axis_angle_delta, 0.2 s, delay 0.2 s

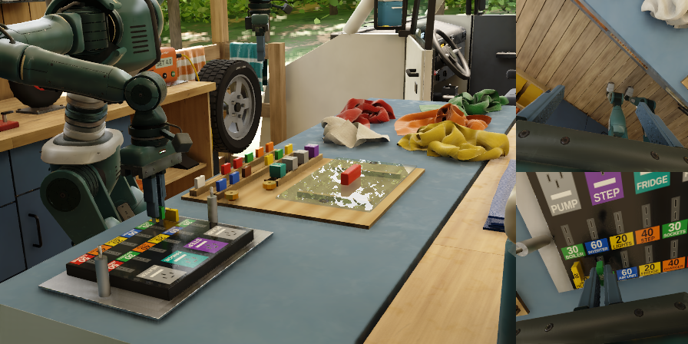R 243 -553 64, 0 0 -100, -45 -89 -1, 8. L 411 325 234, 0 0 -100, 0 -100 0, 110. Base. Camera 468 -1590 435, -4 96 -29, 100 3 -3

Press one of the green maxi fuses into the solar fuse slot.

right position: 0.0 0.1 -1.1; rotation: -0.99 0.14 0.00 0.5; gripper: 0.0
base: 0.0 0.0 0.0
